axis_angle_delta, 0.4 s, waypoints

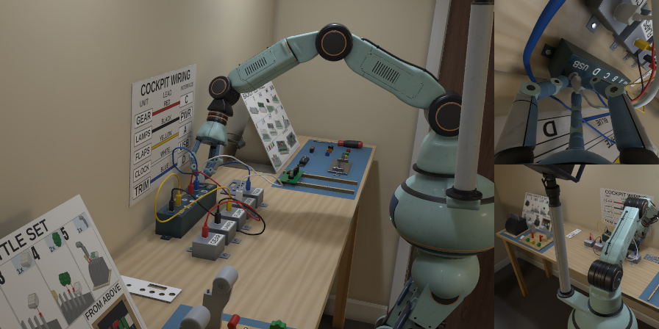R 636 204 95, 4 49 -87, -6 87 49, 22, tips 0 -23 147, 15 8 148, -15 8 148. Base. Camera 82 1816 636, 24 -93 -29, -96 -28 7

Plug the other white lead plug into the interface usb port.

position: 0.0 0.0 -0.3; rotation: -0.96 0.29 -0.03 0.1; gripper: 0.7; thumb: 0.0 0.1 0.0; index: -0.7 -0.3 -0.1; middle: 0.7 -0.3 -0.1
base: 0.0 0.0 0.0
